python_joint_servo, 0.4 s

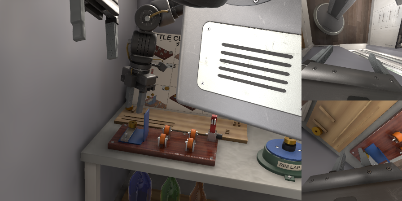R joints 77 34 -102 71 -62 -6 43, 596 -318 938, 9 4 -99, -99 11 -9, 40. L joints 123 -13 -124 93 -70 59 -163, 393 45 1222, -42 34 -84, -19 88 45, 110. Torso joints 910. Camera -72 497 1358, 56 -75 -35, -79 -61 5
right.servo_j([1.337, 0.596, -1.785, 1.248, -1.082, -0.098, 0.758])
right.gripper.move(0.040)
left.servo_j([2.153, -0.225, -2.161, 1.615, -1.214, 1.033, -2.838])
left.gripper.move(0.110)
torso.move(0.910)

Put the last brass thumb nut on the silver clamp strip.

right.servo_j([1.393, 0.651, -1.933, 1.235, -0.877, -0.021, -0.043])
left.servo_j([2.153, -0.225, -2.162, 1.614, -1.214, 1.033, -2.839])
